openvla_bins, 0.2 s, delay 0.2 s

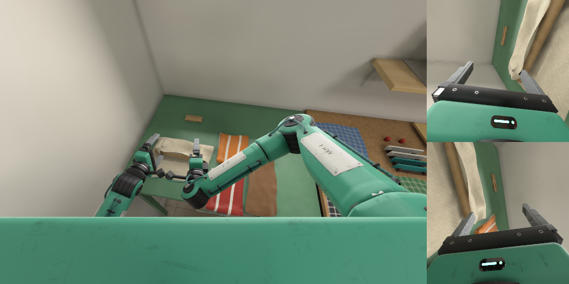R -72 45 691, -7 -59 81, 6 -81 -59, 110. L -238 23 707, 23 -59 78, -5 79 61, 110. Base. Head 0 55. Camera 1506, 0 -57 -82

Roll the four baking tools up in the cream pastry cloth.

117 115 135 141 126 122 255 133 116 134 138 132 130 255 128 128 128 128 128
